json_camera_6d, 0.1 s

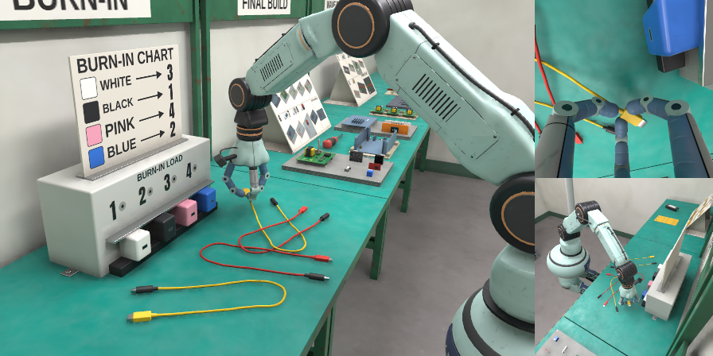R -47 44 1106, -4 92 39, -29 -38 88, 15, tips 0 -16 131, 14 4 134, -14 4 134. Base. Camera 1254, 3 -93 -36
{"arm": {"position": [-0.047, 0.044, 1.106], "rotation": [-0.957, 0.079, -0.279, -0.287, -0.381, 0.879], "gripper": 0.015, "thumb": [0.000, -0.016, 0.131], "index": [0.014, 0.004, 0.134], "middle": [-0.014, 0.004, 0.134]}, "base": [0.000, 0.000, 0.000]}

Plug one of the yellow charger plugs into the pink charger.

{"arm": {"position": [-0.047, 0.044, 1.106], "rotation": [-0.957, 0.079, -0.279, -0.287, -0.381, 0.879], "gripper": 0.000, "thumb": [0.000, -0.012, 0.129], "index": [0.001, 0.001, 0.126], "middle": [-0.001, 0.001, 0.126]}, "base": [0.000, 0.000, 0.000]}
